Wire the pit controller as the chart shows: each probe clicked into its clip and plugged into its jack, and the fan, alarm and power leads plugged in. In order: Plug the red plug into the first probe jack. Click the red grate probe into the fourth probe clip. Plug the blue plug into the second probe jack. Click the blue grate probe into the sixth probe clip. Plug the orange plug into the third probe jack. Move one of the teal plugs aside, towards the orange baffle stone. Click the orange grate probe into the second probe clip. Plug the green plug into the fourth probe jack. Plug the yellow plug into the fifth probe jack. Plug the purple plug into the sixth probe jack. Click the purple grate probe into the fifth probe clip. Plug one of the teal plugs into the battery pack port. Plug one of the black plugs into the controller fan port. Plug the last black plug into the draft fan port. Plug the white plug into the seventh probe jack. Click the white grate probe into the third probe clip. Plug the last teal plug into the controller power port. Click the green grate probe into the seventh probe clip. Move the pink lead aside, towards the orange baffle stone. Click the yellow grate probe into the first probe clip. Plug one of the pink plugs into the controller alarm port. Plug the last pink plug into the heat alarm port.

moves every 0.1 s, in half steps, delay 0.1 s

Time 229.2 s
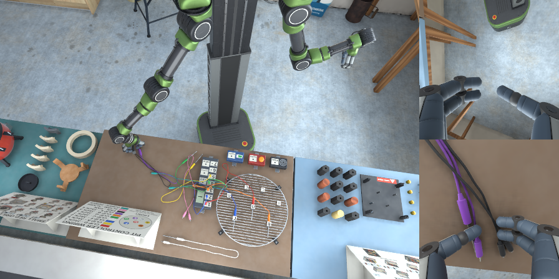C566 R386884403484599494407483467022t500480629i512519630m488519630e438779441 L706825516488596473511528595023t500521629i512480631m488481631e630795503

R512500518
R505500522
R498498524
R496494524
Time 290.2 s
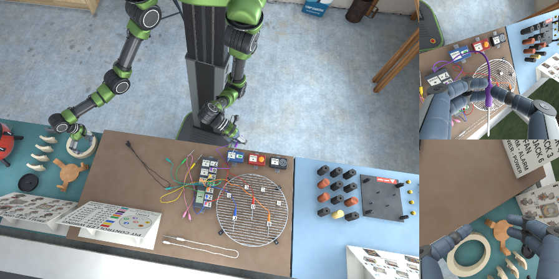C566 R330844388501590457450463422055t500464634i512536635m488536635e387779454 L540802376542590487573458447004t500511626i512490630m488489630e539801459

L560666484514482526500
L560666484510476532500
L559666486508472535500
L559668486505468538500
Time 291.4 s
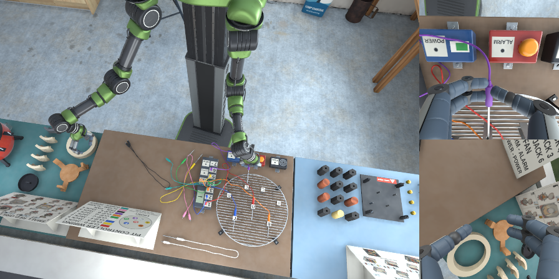C566 R330844388501590457450463422055t500464634i512536635m488536635e387779454 L559867370500600502597500476004t500511626i512490630m488490630e537801459

hold
hold
L501500496
L498500491502502499500
L497498487
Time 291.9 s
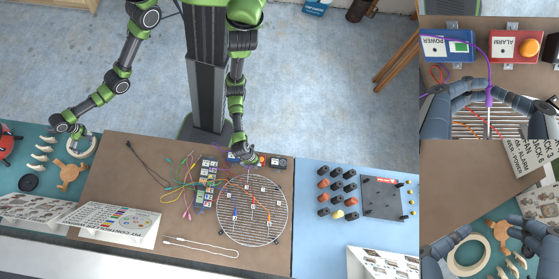C566 R330844388501590457450463422055t500464634i512536635m488536635e387779454 L559867371500600502597500477004t500511626i512490630m488490630e537801459

L497498487
L497500487500500500500
L499502489
L500502494
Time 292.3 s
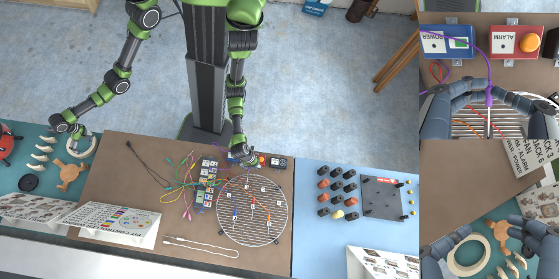C566 R330844388501590457450463422055t500464634i512536635m488536635e387779454 L559867368501600503597500476004t500511626i512490630m488490630e537801457

L500502494
hold
L501500494
L501498496
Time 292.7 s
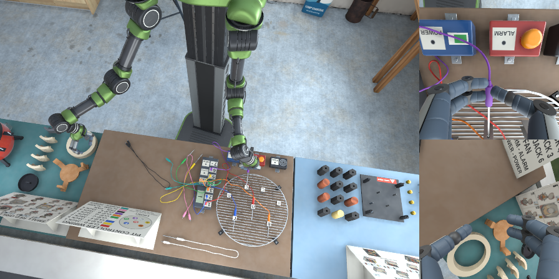C566 R330844388501590457450463422055t500464634i512536635m488536635e387779454 L559868367501600503597500476004t500511626i512490630m488490630e537801455

hold
hold
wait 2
L501498496
L500498494
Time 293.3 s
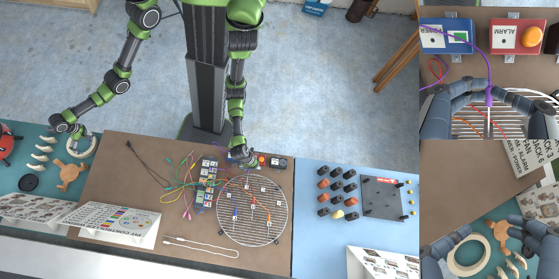C566 R330844388501590457450463422055t500464634i512536635m488536635e387779454 L558867366501600503597500476004t500511626i512490630m488490630e537801455

L499498489
L499500487
L499500487
L499500487
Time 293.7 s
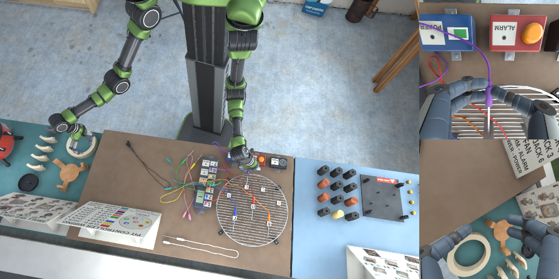C566 R330844388501590457450463422055t500464634i512536635m488536635e387779454 L558867365501600503597500476004t500511626i512490630m488490630e537801453

L499498487
L500498485
L500498485
L499498487
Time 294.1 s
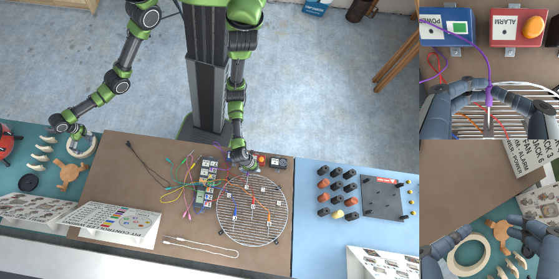C566 R330844388501590457450463422055t500464634i512536635m488536635e387779454 L558867362501600503597500476004t500511627i512490630m488490630e537801451

L499498487
L499498487
L500498485
L500498485
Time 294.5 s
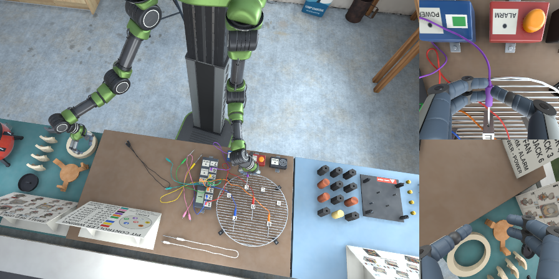C566 R330844388501590457450463422055t500464634i512536635m488536635e387779454 L557867360501600503597500476004t500511627i512490630m488490630e538800448

L500498485
L498498483
L498500483
L498500483
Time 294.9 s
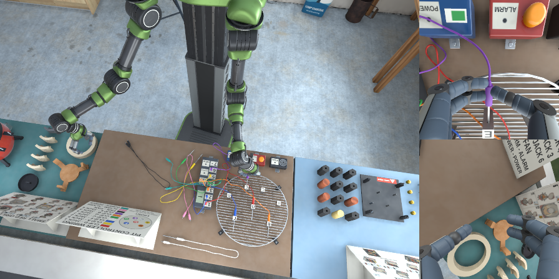C566 R330844388501590457450463422055t500464634i512536635m488536635e387779454 L557867358501600503597500476004t500511627i512490630m488489630e538800446

L498498483
L499496481
L498496477
L499498479
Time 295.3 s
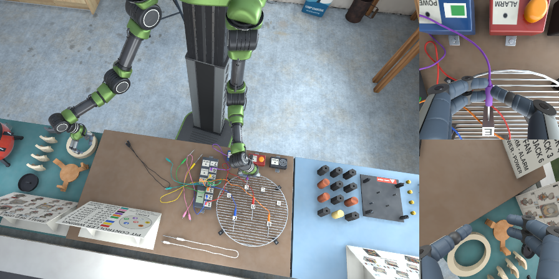C566 R330844388501590456450463422055t500464634i512536635m488536635e387779454 L557867356501600503597500476004t500511626i512490630m488489630e538800444

L499498481
L499498481
L498498483
L498498483
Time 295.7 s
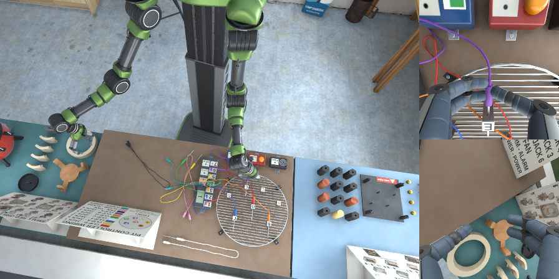C566 R330844388501590457450463422055t500464634i512536635m488536635e387779454 L556867353501600503597500476004t500511626i512490630m488489630e538800441

L498498483
L499498481
L499498481
L499498481
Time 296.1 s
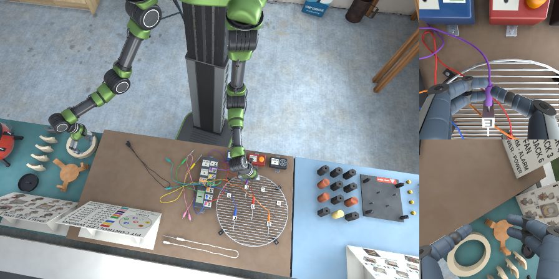C566 R330844388501590457450463422055t500464634i512536635m488536635e387779454 L556867351501600503597500476004t500511626i512490630m488489630e538799439

L499498481
L499496481
L499494481
L498496483
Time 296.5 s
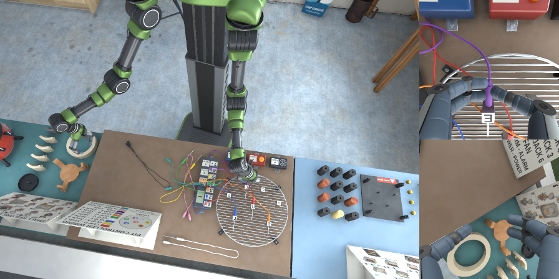C566 R330844388501590457450463422055t500464634i512536635m488536635e387779454 L556867348501600503597500476004t500510626i512490630m488489630e538799436

hold
hold
hold
hold
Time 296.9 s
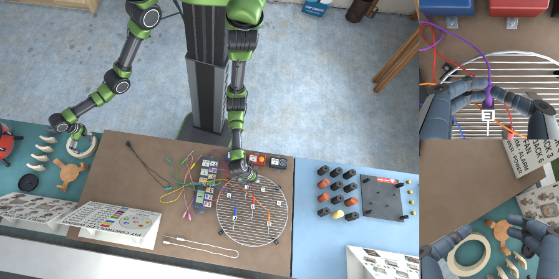C566 R330844388501590456450463422055t500464634i512536635m488536635e387779454 L556867347501600503597500476004t500510626i512490630m488489631e537798435

L501498496t500491495i500509494
L502498499500500500500t500495497i500505496m500506496
L504500501t500503501i500497499m500498499
Lt500509503i500491500m500492500
Lt500510503i500491500m500492500
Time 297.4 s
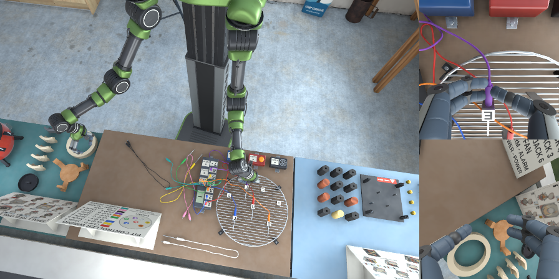C566 R330844388501590457450463422055t500464634i512536635m488536635e387779454 L556867347501600503597500476005t500511627i512489630m488488631e537798435

L502500500t500509503i500491501m500493500
Lt500504501i500496500m500497500
Lt500501500i500499500
Li500501500
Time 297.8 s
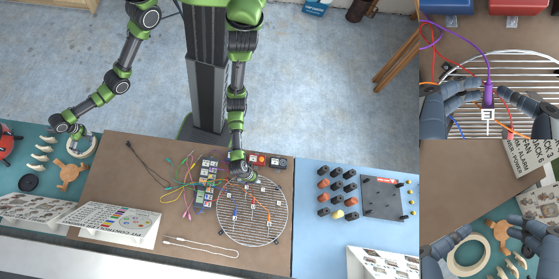C566 R330844388501590457450463422055t500464634i512536635m488536635e387779454 L556867347501600503597500476024t500521630i512480630m488481630e537798435

hold
L501500504
hold
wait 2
L501472502
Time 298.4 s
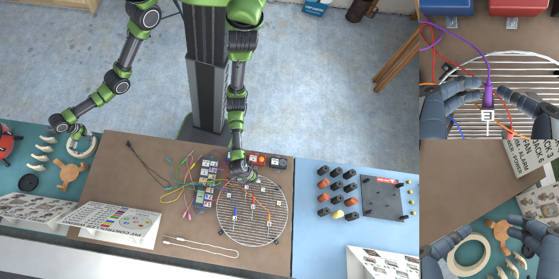C566 R330844388501590457450463422055t500464634i512536635m488536635e387779454 L556867347501600503597500476023t500521629i512481630m488481630e537798435

L496444499498502500500
L470420480493518502500
L436412459487534503500
L399420441482552506500
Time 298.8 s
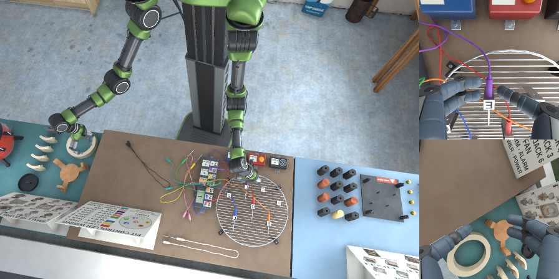C566 R330844388501590457450463422055t500464634i512536635m488536635e387779454 L555861346501600502596500474023t500521629i512481630m488481630e537799436

L374432435478564505500
L356442440478570505500
L346450450478572505500
L338456464478572505500
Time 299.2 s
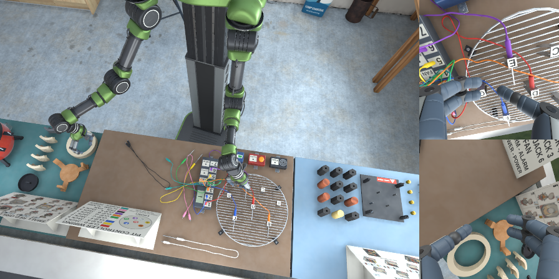C566 R330844388501590457450463422055t500464634i512536635m488536635e387779454 L539850337499600493586498449023t500521629i512481630m488481630e535799436

L334464478480572505500
L332472496483572504500
L330480510485572502500
L331492525490570499500
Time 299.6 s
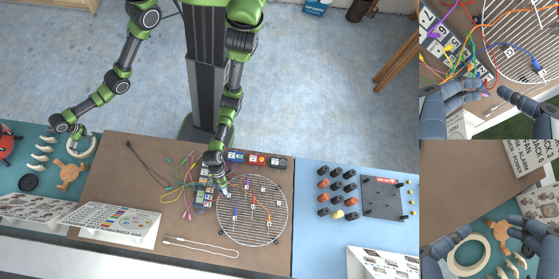C566 R330844388501590457450463422055t500464634i512536635m488536635e387779454 L513843331492598484559492420023t500521629i512481630m488481630e531798437

L333502540492570498500
L339514556495568497500
L346526570497566495500
L354540584501564494500
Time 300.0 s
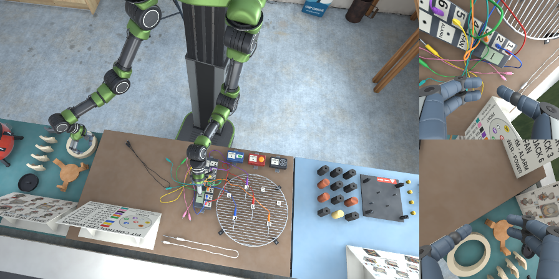C566 R330844388501590457450463422055t500464634i512536635m488536635e387779454 L482842335487598483520486403023t500521629i512481630m488481630e527798438

L364552595504564491500
L379564607507562489500
L394572615510560486500
L410582624512556485500
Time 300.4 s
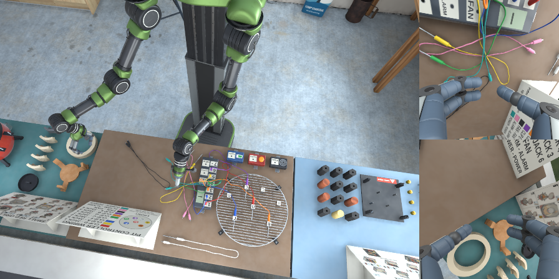C566 R330844388501590457450463422055t500464634i512536635m488536635e387779454 L459849349487599489484487402023t500521629i512481630m488481630e524798440

L423588629515554483500
L441590632515552481500
L457588627515548481500
L475572605513538483500
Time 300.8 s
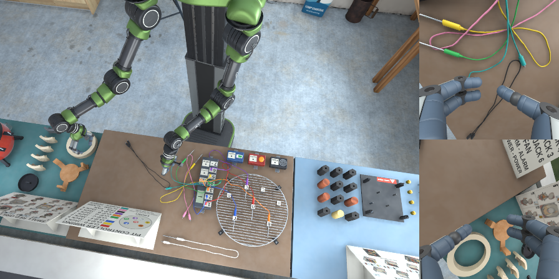C566 R330844388501590457450463422055t500464634i512536635m488536635e387779454 L445863369495600499454497411023t500521629i512481630m488481630e521798442

L488554578509528488500
L496530547506516493500
hold
hold
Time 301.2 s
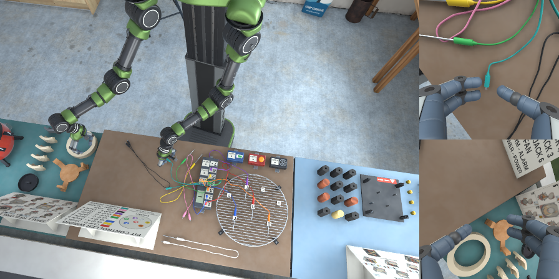C566 R330844388501590457450463422055t500464634i512536635m488536635e387779454 L442873383504600505439506421023t500521629i512481630m488481630e519798444

hold
hold
L501506502
L501514502
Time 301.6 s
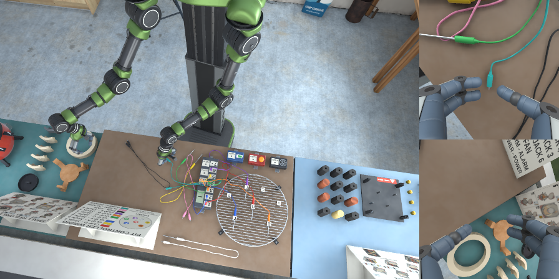C566 R330844388501590457450463422055t500464634i512536635m488536635e387779454 L442874384504600505438507422023t500521629i512481630m488481630e519798444

L501526502
L501534502502500500500
L501540502
L501540502
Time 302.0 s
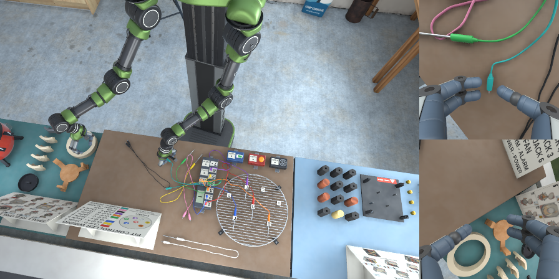C566 R330844388501590457450463422055t500464634i512536635m488536635e387779454 L442878384504600506438507422023t500521629i512481630m488481630e519798444

L502536500500500500500
L504532501
L503526503
L503520503
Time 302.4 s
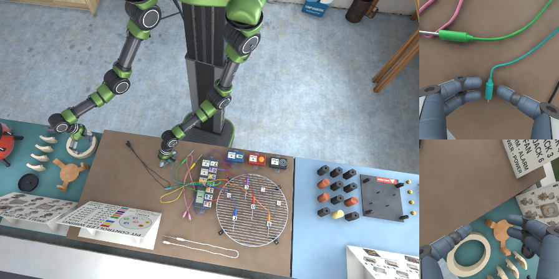C566 R330844388501590457450463422055t500464634i512536635m488536635e387779454 L442884384504600506438508422023t500521629i512481630m488481630e517797442

L503514503
hold
Lt500501502
hold
Lt500502503
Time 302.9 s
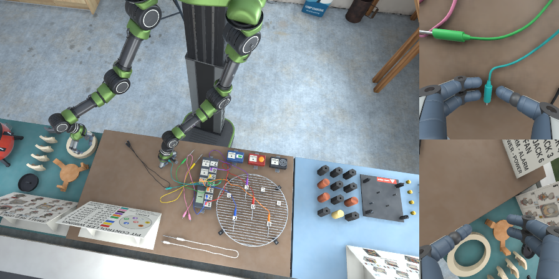C566 R330844388501590457450463422055t500464634i512536635m488536635e387779454 L441886384504600505438507422021t500519628i512481630m488481630e516797442

Lt500503503
Lt500498502i500505500m500505500
L509512506t500497502
L509514506i500505500m500505500
Lt500497502i500505500m500505500
Lt500497502i500505500m500505500
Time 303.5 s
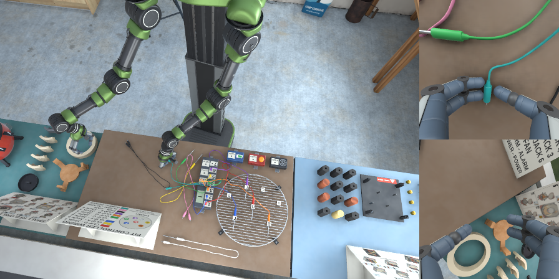C566 R330844388501590457450463422055t500464634i512536635m488536635e387779454 L441886384503600505438506422013t500515628i512485630m488485630e516797442

Li500505500m500505500
L510512509t500503502i500505500m500502500
Lt500500501i500502499m500502499
Lt500495498i500504497m500505497
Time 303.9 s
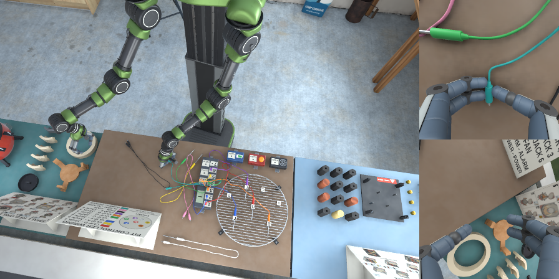C566 R330844388501590457450463422055t500464634i512536635m488536635e387779454 L441886384503600505438506422007t500513627i512489631m488489631e516797442

Lt500490495i500507495m500508495
Lt500489494i500508495m500509495
hold
Lt500491496i500508496
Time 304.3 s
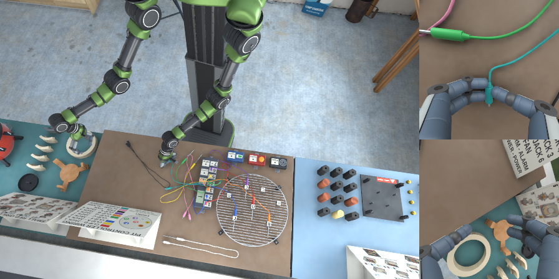C566 R330844388501590457450463422055t500464634i512536635m488536635e387779454 L441886384504600505438507422004t500511626i512490629m488490629e516797442

hold
L507504504
L505482503
L508452500499500498500
L524412486484502490500
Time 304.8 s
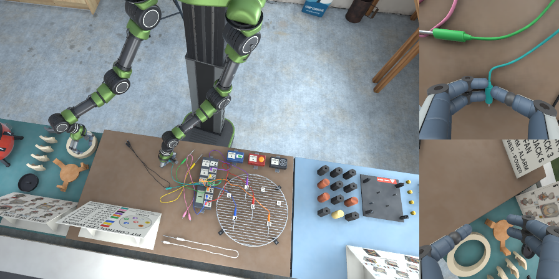C566 R330844388502590457450463422055t500464634i512536635m488536635e387779454 L442885385504600506438508422004t500511626i512490630m488489630e516797442

L544380472468506481500
L568368462456504472500
L582364453449502466500
L592364449446496461500
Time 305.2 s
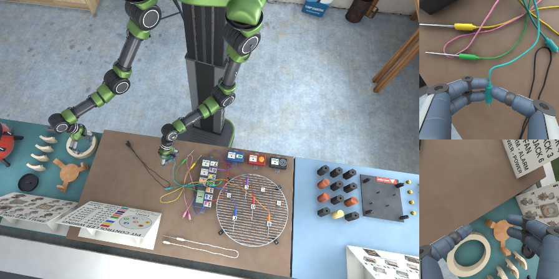C566 R330844388502590457450463422055t500464634i512536635m488536635e387779454 L449867380514598489437501423004t500510626i512490630m488489630e522799447

L594366448446490461500
L593366450446484461500
L595366450448478462500t500491495i500509495m500510494
L595364450448472462500
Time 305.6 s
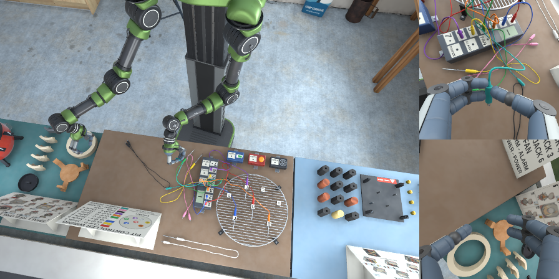C566 R330844388502590457450463422055t500464634i512536635m488536635e387779454 L464846371535586463440491421004t500510626i512490630m488489630e528800451

L595364452450468462500
L596366455452462463500
L601372460454458463500
L618398477460458463500
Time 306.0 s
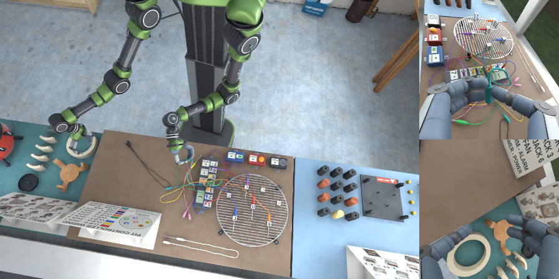C566 R330844388502590457450463422055t500464634i512536635m488536635e387779454 L477827364555568452449481416004t500510626i512490630m488489630e529800451

L635430496471458461500
L652472518481462460500
L660502535492464461500
L664522546498466458500
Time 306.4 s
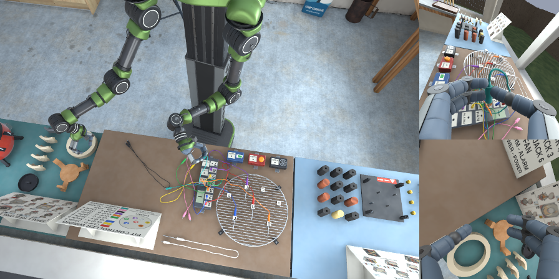C566 R330844388502590457450463422055t500464634i512536635m488536635e387779454 L501814362579544458466475409004t500510626i512490630m488489630e531801452

L661532550502466459500
L647552554507470458500
L626574557509478459500
L590604560512492462500
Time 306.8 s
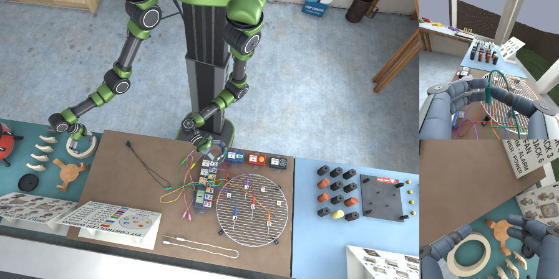C566 R330844388501590457450463422055t500464634i512536635m488536635e387779454 L526819371593525474478483404004t500510626i512490630m488489630e540801460

L557628560513506466500
L534644560514516469500
L524650560516522471500
L520650557517526473500
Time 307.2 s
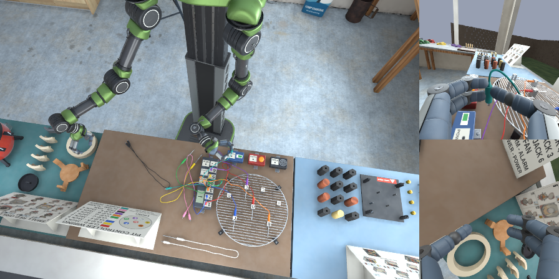C566 R330844388501590457450463422055t500464634i512536635m488536635e387779454 L535839380596508473473495404004t500510626i512490630m488489630e546800464

L518642550518526478500
L515616537516520486500
L511586521512510493500
L506550510
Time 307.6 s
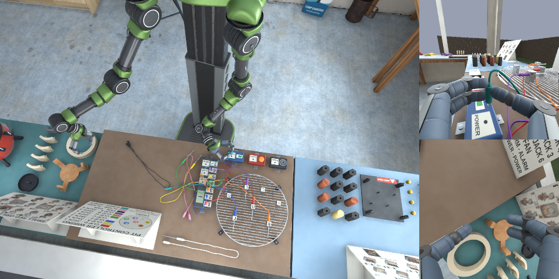C566 R330844388501590457450463422055t500464634i512536635m488536635e387779454 L537860387592499460461508408004t500510626i512490630m488489630e545800462

L503526503
L502510500502500500500
L504502501502500500500
hold
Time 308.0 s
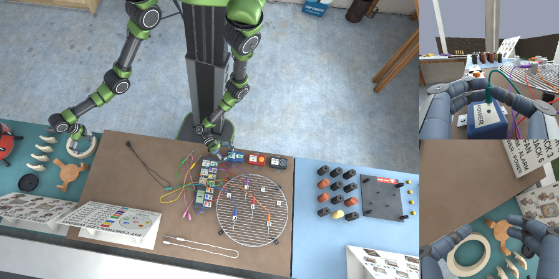C566 R330844388501590457450463422055t500464634i512536635m488536635e387779454 L537865388592499460460510409003t500510626i512490630m488489630e542801460

hold
L501500502
L500502502500500502500
L500506502499500506500
L500508502499502506500
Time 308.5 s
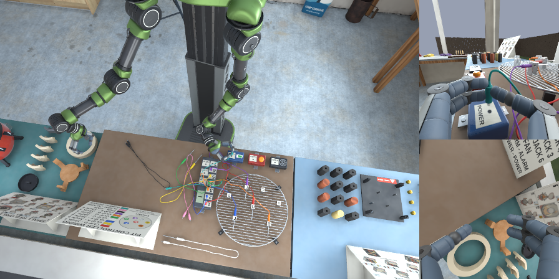C566 R330844388501590457450463422055t500464634i512536635m488536635e387779454 L538865388592500460460510409003t500510626i512490630m488489630e542801460

L500512502499502506500
L501512502
L502510500
L502508500
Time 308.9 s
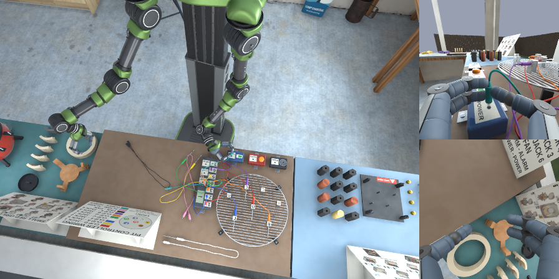C566 R330844388501590457450463422055t500464634i512536635m488536635e387779454 L537867388591502459459508409003t500510626i512490630m488489630e542801460

L504508501
L504506501
L504504501
L502504500
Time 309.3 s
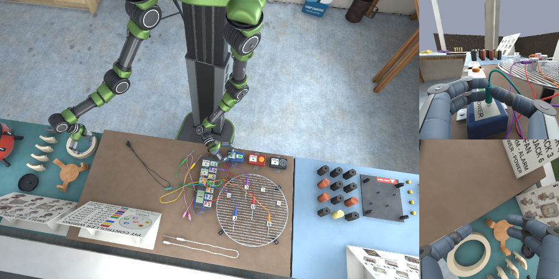C566 R330844388501590457450463422055t500464634i512536635m488536635e387779454 L537868388591502459459508409003t500510626i512490630m488489630e541801459

L501504502
L500504502498500500500
hold
hold
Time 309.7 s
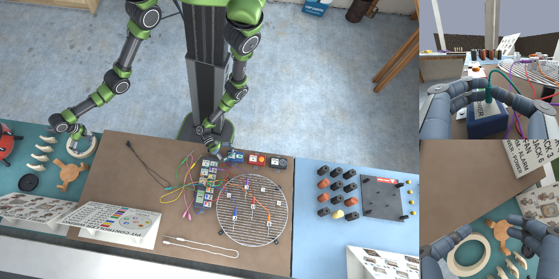C566 R330844388501590457450463422055t500464634i512536635m488536635e387779454 L537869388591502459459508409003t500510626i512490630m488489630e540801459

hold
hold
L504504501500500502500
L504506501501500504500
